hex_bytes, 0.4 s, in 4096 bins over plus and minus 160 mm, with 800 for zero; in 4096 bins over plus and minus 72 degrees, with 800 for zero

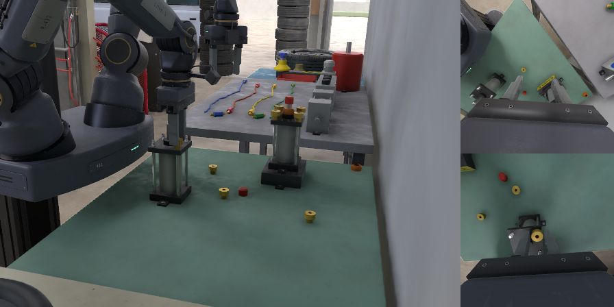R -112 310 999, 0 100 0, -27 0 -96, 29. L -9 200 1282, 0 100 0, 88 0 47, 60. Base. Camera 473, 1 33 95, 100 -3 0

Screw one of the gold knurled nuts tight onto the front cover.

7FD8047FF7FF7FA28EBBE800800800800800800750800800800
